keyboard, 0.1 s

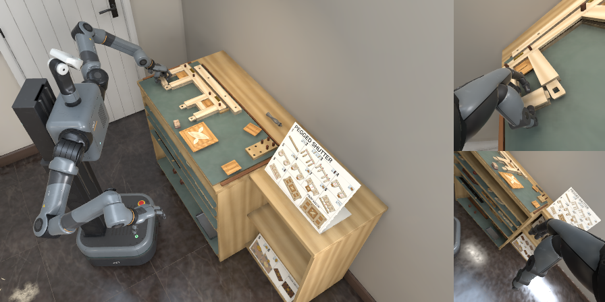R -321 1289 726, 1 100 -1, 68 0 74, 96, tips 17 -13 122, 29 106 123, 6 107 125, -18 107 121. L -393 1431 1786, 0 100 -3, -81 -1 -59, 16, tips 17 -24 108, 26 -67 109, 6 -45 63, -14 -43 56. Base. Camera 2294, 0 76 65, 100 0 0

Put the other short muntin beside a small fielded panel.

L> d1 w1 x15
